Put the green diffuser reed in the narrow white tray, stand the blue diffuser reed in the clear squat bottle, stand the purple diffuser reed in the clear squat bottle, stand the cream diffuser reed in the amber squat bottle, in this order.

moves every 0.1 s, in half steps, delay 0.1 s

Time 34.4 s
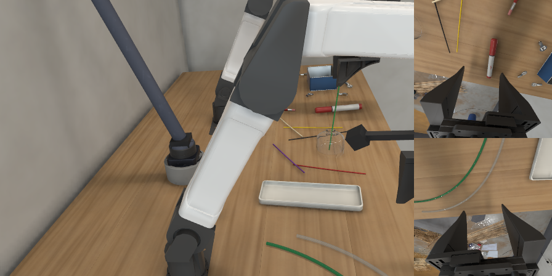C528 R561593348498600501514500599075 L581595495498600500514500599075

hold
R499500511500500497500
R500498527498498491495
R496498554497496484500
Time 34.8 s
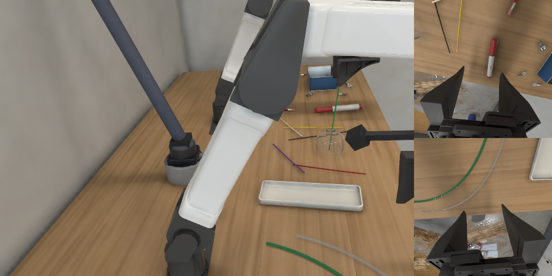C528 R561593348499600501514500599075 L581595495499600500514500599075

R497498582495494476496
R497500606494492468500
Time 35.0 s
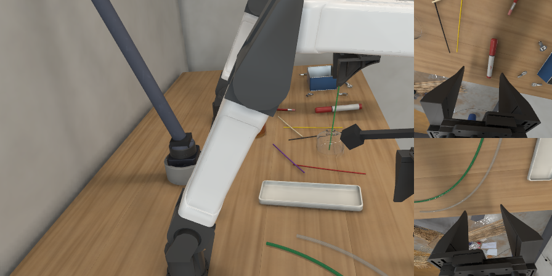C528 R561593352502600500513500599070 L581595495498600500514500599075

R497502619495492464496
R495504626494492463500
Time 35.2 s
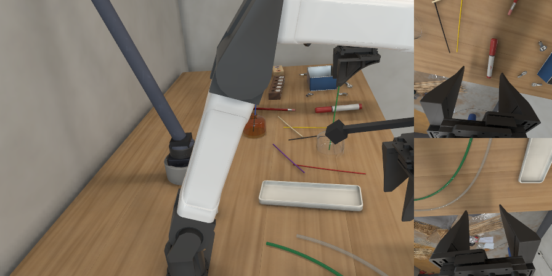C528 R561593363513599498510501599062 L581595495499600500514500599075

R495504629496492461495
R494502630496492461500
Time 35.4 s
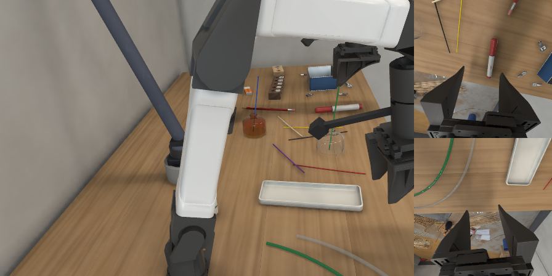C528 R561594372521598497508501600062 L581595495499600500514500599075

R494500630497490463496
R492500631497490463500
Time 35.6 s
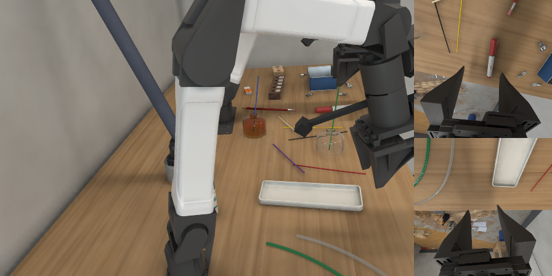C528 R561594383533594496506502600057 L581595495499600500514500599075

R492502631498490462496
R492504634498490462500
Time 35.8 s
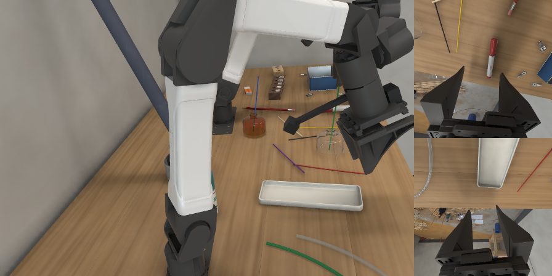C528 R560594394542590497503502600053 L581595495499600500514500599075

R492506634497490463496
R493502636497490463500
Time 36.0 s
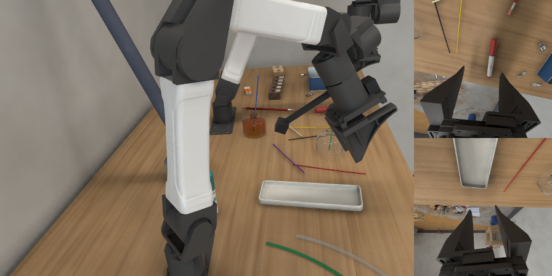C528 R560595406552585497501503600049 L581595495498600500514500599075

R492504634498488464496
R492502631500488463500
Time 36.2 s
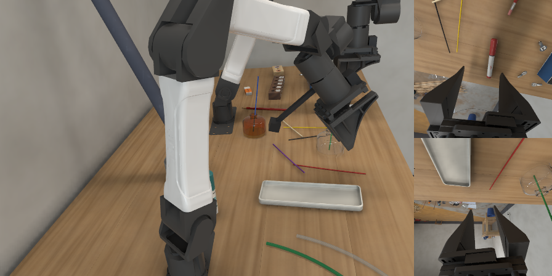C528 R559595417562578498498503600045 L581595495499600500514500599075

R493500626501490465500
R494500606501492470500
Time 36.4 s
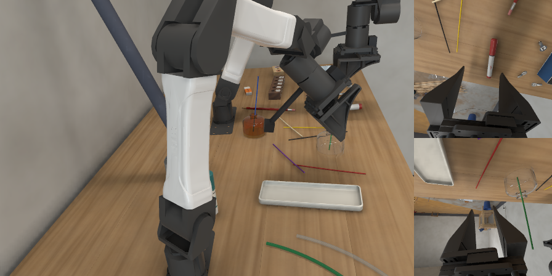C528 R559595428570572500495504600041 L581595495499600500514500599075

R496498581502494477500
R498498552501494486500
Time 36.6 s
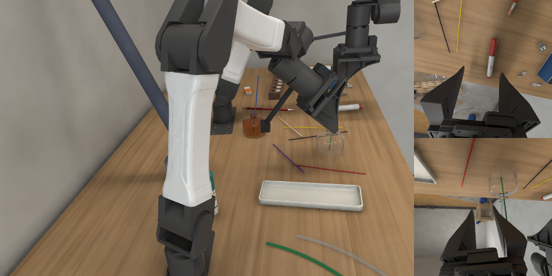C528 R558595438576565502493505600041 L581595495498600500514500599075

hold
R501500513
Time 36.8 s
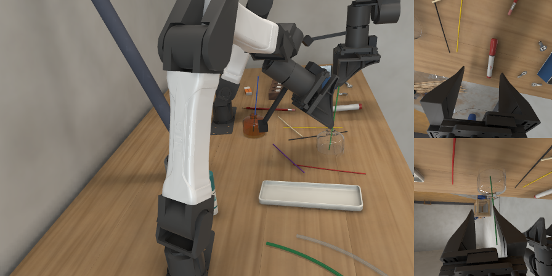C528 R558595443579561503492505600041 L581595495499600500514500599075

R502500506502500499500
hold
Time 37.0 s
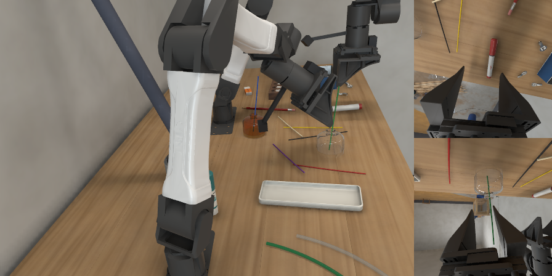C528 R558595444580560504491505600041 L581595495498600500514500599075

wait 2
R496494514507504496500
R496488522513506491500
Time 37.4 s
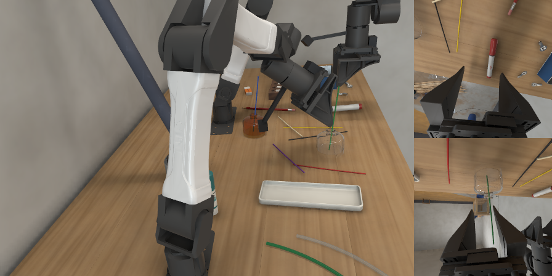C528 R557595444580560504491504600041 L581595495498600500514500599075

R514500522513508491500
R536514517512506492500
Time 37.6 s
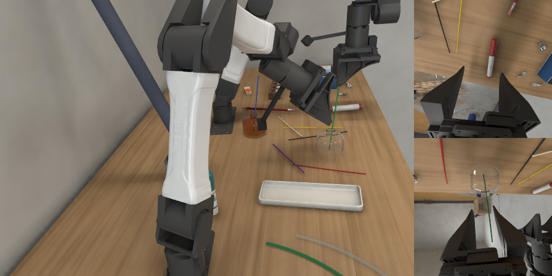C528 R558594446582557505494499600041 L581595495498600500514500599075

R542522511
R541518507
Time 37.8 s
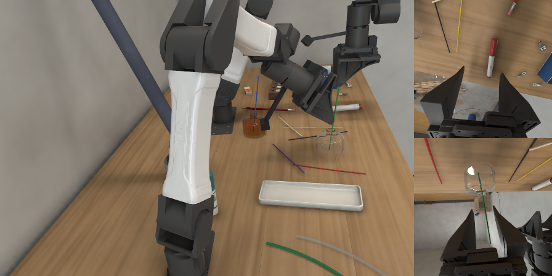C528 R561595447583556505495497600041 L581595495499600500514500599075

R528510502
R515504502
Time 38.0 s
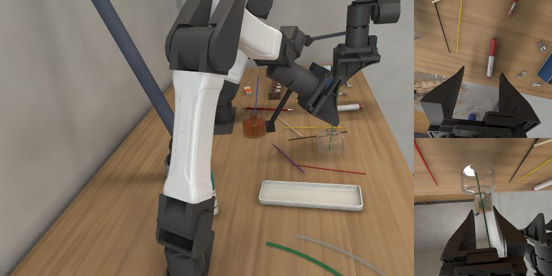C528 R564597448583555506495497600041 L581595495498600500514500599075

hold
hold
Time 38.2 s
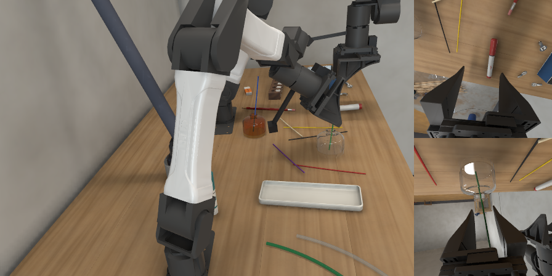C528 R564597448583555506495497600041 L581595495498600500514500599075

R506500500500500500460
hold
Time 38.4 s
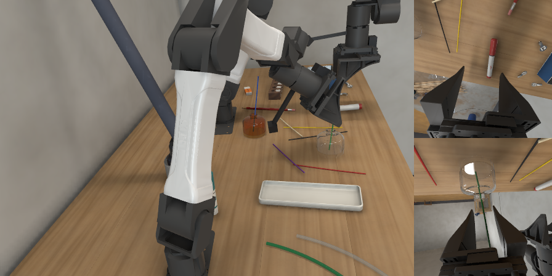C528 R564597448583555505496497600039 L581595495499600500514500599075

hold
hold
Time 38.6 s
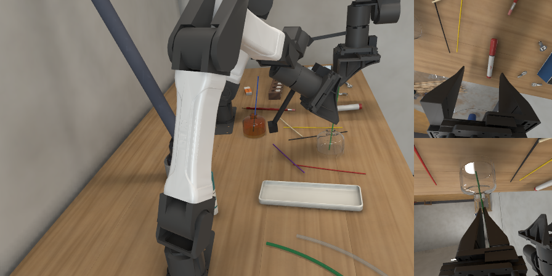C528 R565597448583555505496497600002 L581595495499600500514500599075

hold
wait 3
R504484502
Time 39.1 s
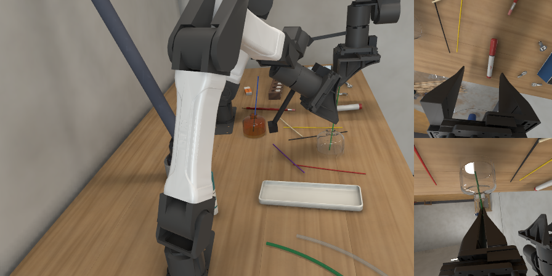C528 R565597448583555505496497600002 L581595495498600500514500599075

R505464503
R505440503502500499500
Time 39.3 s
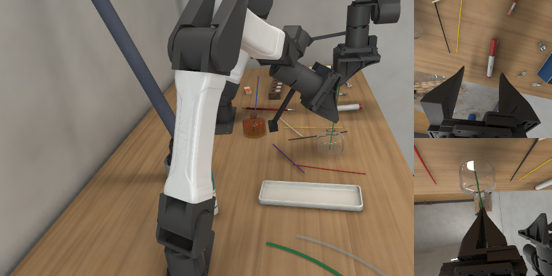C528 R565595448583555505496497600002 L581595495498600500514500599075

R505420503
R507408502
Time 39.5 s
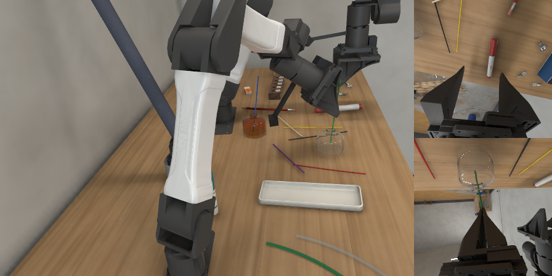C528 R565591448583555505496497600002 L581595495498600500514500599075

R506406500503500500500 L497500500500502500497
R493428482503504513500 L490502498501508502500
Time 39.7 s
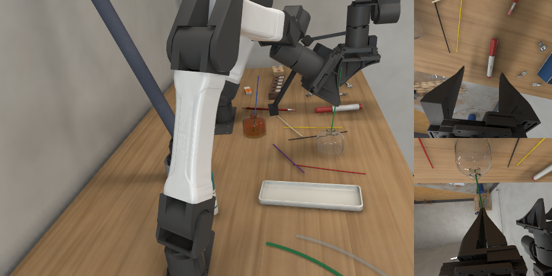C528 R566584449583555505496497600002 L581595495499600500514500599075

R479452460504510529500 L479504497501518502490
R463484436504516541500 L462506490504534505500
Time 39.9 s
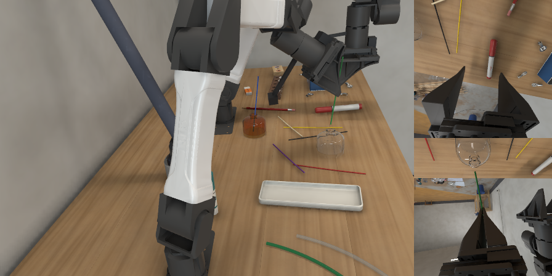C528 R565579447581559505497496600002 L580595495498600500516500599063

R453508422506518550500 L449508484504548507491
R445530413506520556500 L436512481505558509500
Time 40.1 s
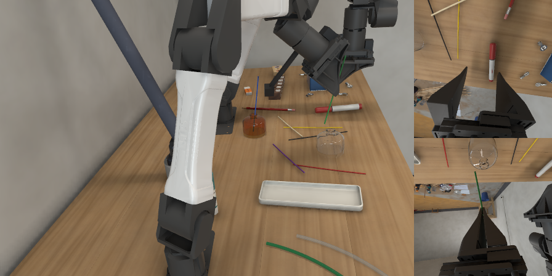C528 R561579440570572501503495600002 L576596493496600502531499595054

R442536412507520557500 L430516484508562509491
R442538412509518559500 L427518484509564508500
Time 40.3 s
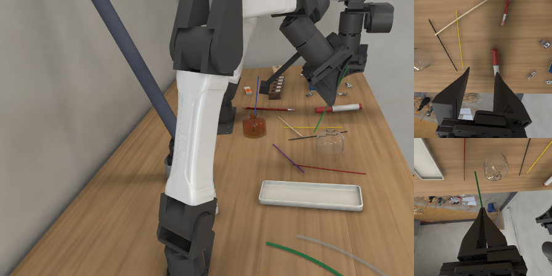C528 R558581434560580499509494599002 L571597492494600504543499590045

R441540411509518559500 L429520482509564508490
R443540410509518559500 L427520484509564508500
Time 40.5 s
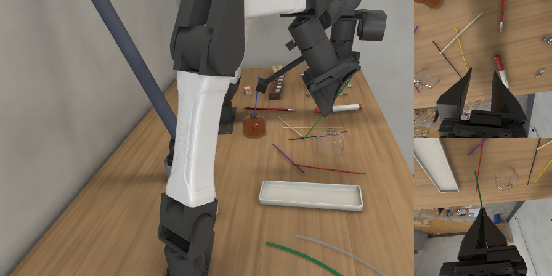C528 R553585427545589499515494599002 L565599490492599508560498580036

R443540410511516559500 L429520485511564506491
R441540411514516559500 L429520485512566505500
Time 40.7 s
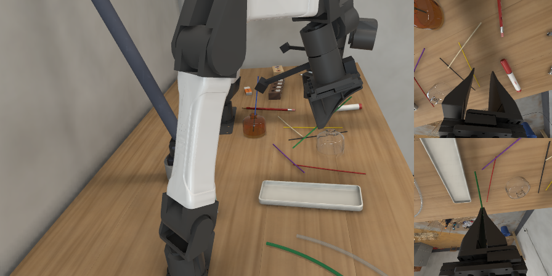C528 R548589419529596499521494598002 L559600489492599512574498567026

R441542414516516558500 L432522482514564504494
R447554427514514556500 L437530486518560506500
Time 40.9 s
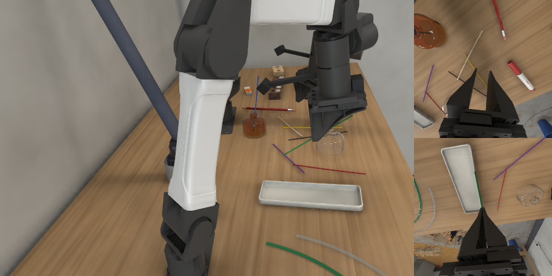C528 R543592412511599503526494596002 L553602487493598517586497552020

R457564445512510553500 L447538491522550507500
R471562467511506543500 L463544497523532509500
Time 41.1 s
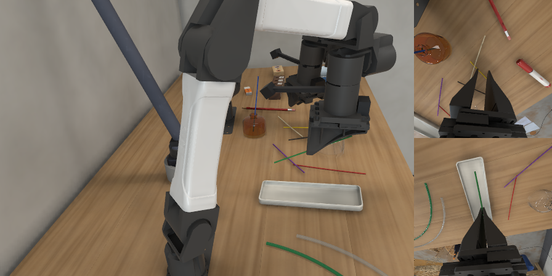C528 R538599404491599508532495595002 L546606486495597525594496533020

R486550483508502530500 L481540503522516507500
R491530492504500517500 L493530504517506504500
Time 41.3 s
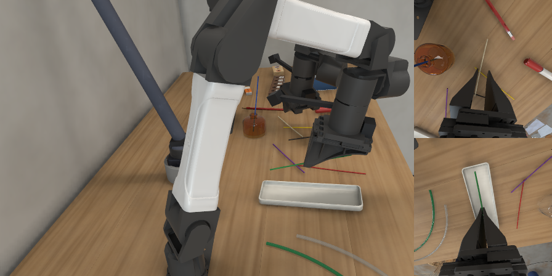C528 R537602403483598510533496594002 L545608485495595530596497527020

R495516497
hold
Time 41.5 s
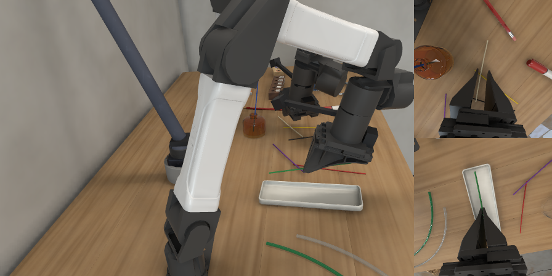C528 R536605403479597512533496594002 L544611486494594535596496526020

hold
hold
R499518498500500506500 L498508501507500502500
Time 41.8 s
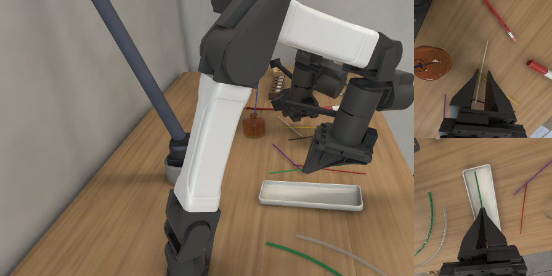C528 R536605403479597512533496594002 L544611486494593535596496526020

R499532498501500507500 L500514503513500502500
R499548498501498507500 L498522504520500501500
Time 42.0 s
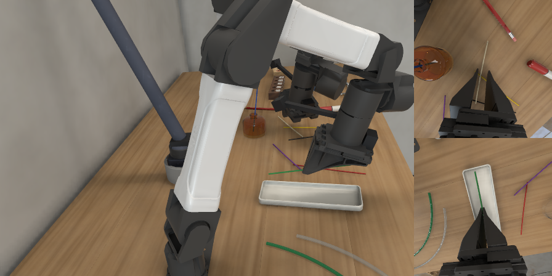C528 R536606402478597511533496594002 L544612486494593537597496526020

R499554498502498509500 L501526504521502500500
R500554500501498510500 L501526502518502500500
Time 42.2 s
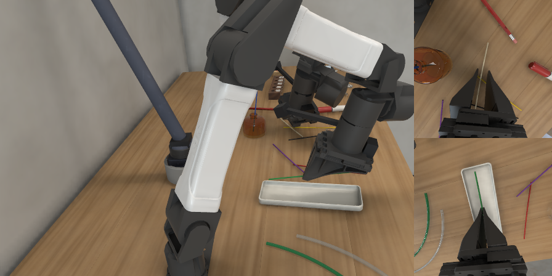C528 R536610402476596512532497595002 L544614487493590543597496526020

R502548499501500510500 L501526502513500499500
R500538500502500509500 L500524500507500499500
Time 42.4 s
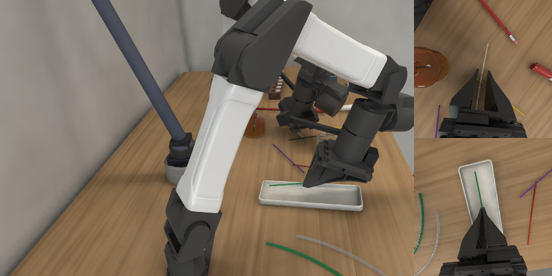C528 R536614403473596512532497595002 L544616487493588547597495525020

R499528498501500507500 L500520500506500500500
R497518500 L500514500
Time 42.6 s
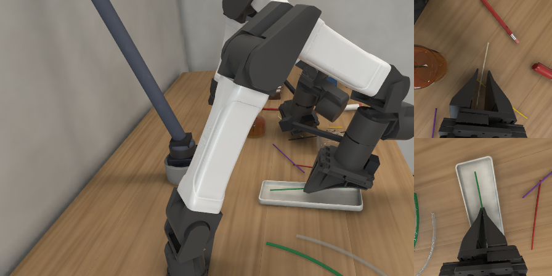C528 R537617402471595512532497595002 L544618487493587549597494525020

R497512500
hold
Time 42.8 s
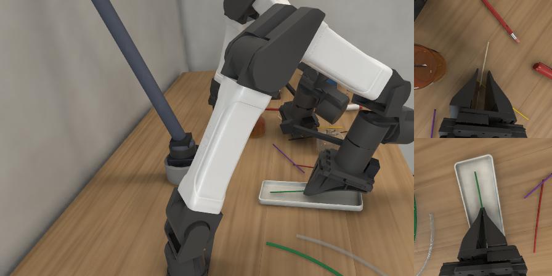C528 R536619403470595512532498595002 L544618487493587549597494525020

L498508501
L498508501500500500480
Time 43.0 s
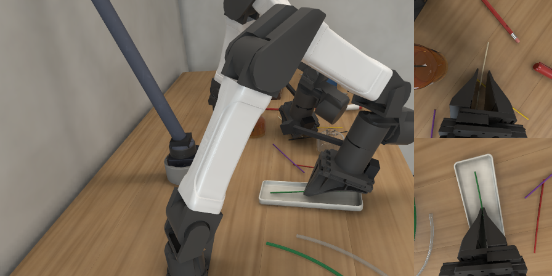C528 R537619402470595512532498595002 L544618487493587549597494525020

hold
hold
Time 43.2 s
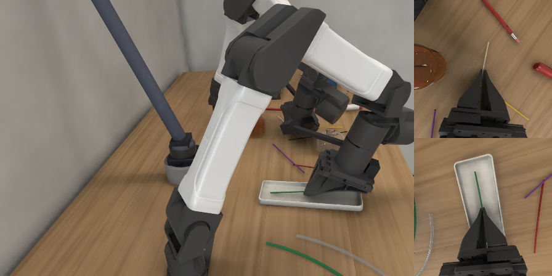C528 R537619402470595512532498595002 L544618487493587549597494525002

hold
hold
hold
